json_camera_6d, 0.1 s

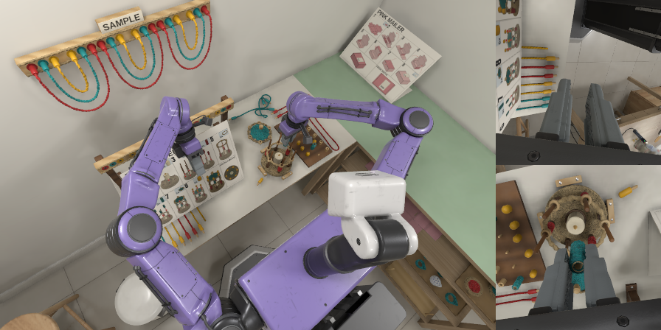R 152 -97 1028, -8 43 90, -82 49 -31, 17. L -158 14 855, 20 76 61, 54 44 -72, 19. Base. Camera 1096, 9 -44 -89
{"right": {"position": [0.152, -0.097, 1.028], "rotation": [0.571, 0.758, -0.317, -0.817, 0.487, -0.308], "gripper": 0.017}, "left": {"position": [-0.158, 0.014, 0.855], "rotation": [0.815, -0.480, 0.324, 0.542, 0.435, -0.719], "gripper": 0.019}, "base": [0.000, 0.000, 0.000]}

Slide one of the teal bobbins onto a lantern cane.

{"right": {"position": [0.108, -0.088, 1.018], "rotation": [0.571, 0.758, -0.317, -0.816, 0.482, -0.318], "gripper": 0.012}, "left": {"position": [-0.159, 0.013, 0.855], "rotation": [0.815, -0.480, 0.324, 0.542, 0.435, -0.719], "gripper": 0.019}, "base": [0.000, 0.000, 0.001]}
